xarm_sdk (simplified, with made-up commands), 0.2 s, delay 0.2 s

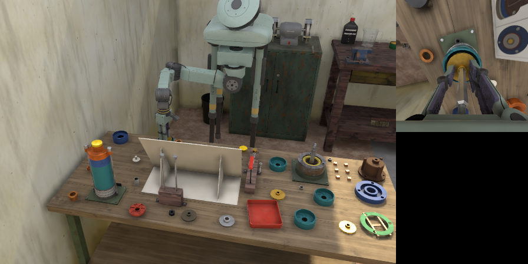R 630 -305 126, 0 0 -100, 97 -24 0, 31. Base. Camera 2135 210 1142, -83 -18 -53, -21 98 0
arm.set_servo_cartesian([629.9, -305.2, 126.4, -179.9, -0.1, 75.8])
arm.set_gripper_position(219)
base.move(0.0, 0.0, 0.0)

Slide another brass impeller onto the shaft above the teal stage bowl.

arm.set_servo_cartesian([629.3, -304.6, 168.3, -179.8, -0.1, 75.9])
base.move(0.1, 0.1, 0.0)
